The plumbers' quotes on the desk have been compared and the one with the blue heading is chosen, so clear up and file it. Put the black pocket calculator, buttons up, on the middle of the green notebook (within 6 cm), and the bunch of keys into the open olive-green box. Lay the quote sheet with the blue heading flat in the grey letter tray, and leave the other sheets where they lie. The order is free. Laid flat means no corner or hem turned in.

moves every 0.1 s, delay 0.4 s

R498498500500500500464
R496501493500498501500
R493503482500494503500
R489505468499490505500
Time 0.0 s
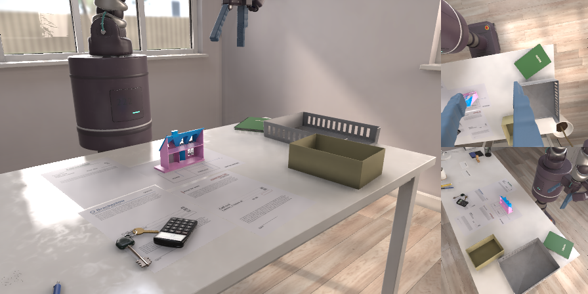C518 R515508594500600500577500564116e466396592

R486508456498487507500
R483509450498486508500
R483509448498485509500
R483509447498484508500
R483509447498484508500
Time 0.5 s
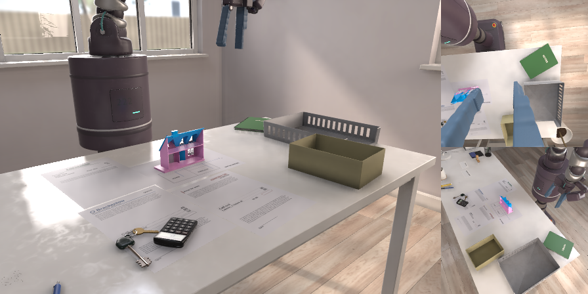C518 R512511584495600499569505572080e467397586

R483509447497484509500
R484509446497484509500
R485509446497485508500
R484508446497484508500
R483509447497484508500
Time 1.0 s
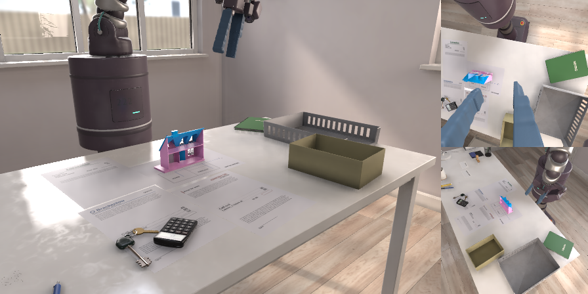C518 R503517555480598493544515589080e472402569

R483509447497484508500
R483509446497484508500
R484508446496484508500
R484508446496483508500
R485508447497484508500
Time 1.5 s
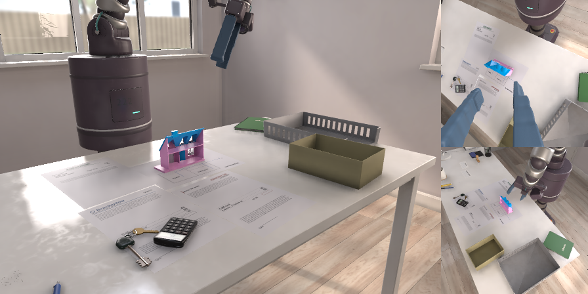C518 R495523526468593483513522597080e477410555

R486508446497484508500
R486508445497483508500
R486508446497483507500
R485508446496483507500
R485508446496483508500
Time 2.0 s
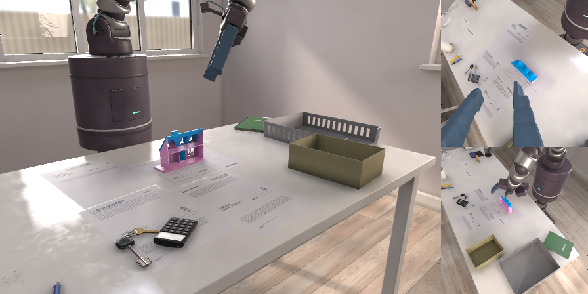C518 R487529497460587471481523595080e480419543

R487508446497484507500
R487507445497484507500
R486508445497483508500
R486508446497483507500
R486507447497483507500
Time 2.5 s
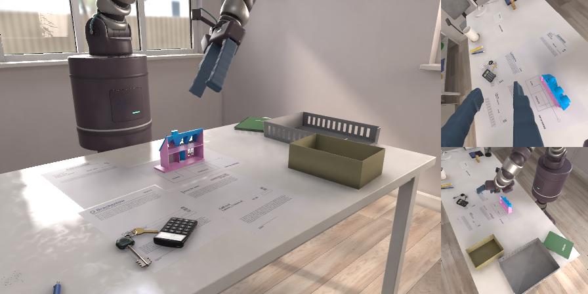C518 R480535468458579456450520584080e481429531

R487507446497482507500
R488509447497483507500
R487509447497483507500
R488507447497482507500
R487507448497483507500
